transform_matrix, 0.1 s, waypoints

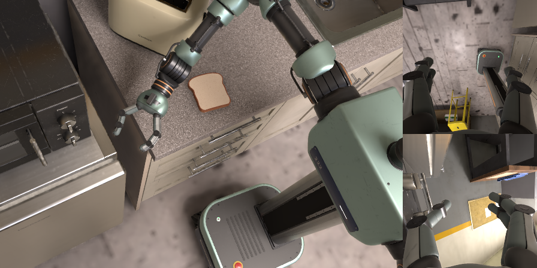R 541 -336 1134, 75 60 -29, -60 80 10, 70, tips 0 -45 146, 12 42 147, -12 42 147. L 411 361 1188, 0 0 -100, 0 -100 0, 126, tips 0 75 145, 12 -74 147, -12 -74 147. Camera 705 42 2194, -30 -28 -91, -91 38 19
right matrix: -0.287 -0.595 0.750 0.541 -0.098 0.798 0.595 -0.336 -0.953 0.097 -0.288 1.134; gripper: 0.070; thumb: 0.000 -0.045 0.146; index: 0.012 0.042 0.147; middle: -0.012 0.042 0.147
left matrix: 1.000 0.000 -0.002 0.411 0.000 -1.000 0.000 0.361 -0.002 0.000 -1.000 1.188; gripper: 0.126; thumb: 0.000 0.075 0.145; index: 0.012 -0.074 0.147; middle: -0.012 -0.074 0.147

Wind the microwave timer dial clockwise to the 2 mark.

right matrix: -0.274 -0.473 0.837 0.550 -0.187 0.880 0.436 -0.333 -0.943 -0.037 -0.330 1.134; gripper: 0.071; index: 0.012 0.043 0.147; middle: -0.012 0.043 0.147
left matrix: 1.000 0.000 0.000 0.411 0.000 -1.000 0.000 0.361 0.000 0.000 -1.000 1.188
